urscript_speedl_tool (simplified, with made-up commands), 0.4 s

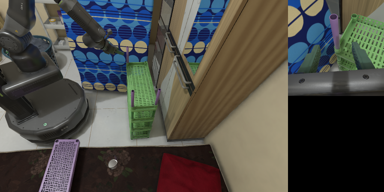R -128 555 850, 62 61 49, 62 0 -79, 56. Camera 1055, 6 77 63, 100 -8 0

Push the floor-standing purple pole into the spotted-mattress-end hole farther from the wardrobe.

speedl(in_tool([-0.010, -0.004, -0.103, 0.00, 0.00, 0.00]), a=5)
rq_move(124)
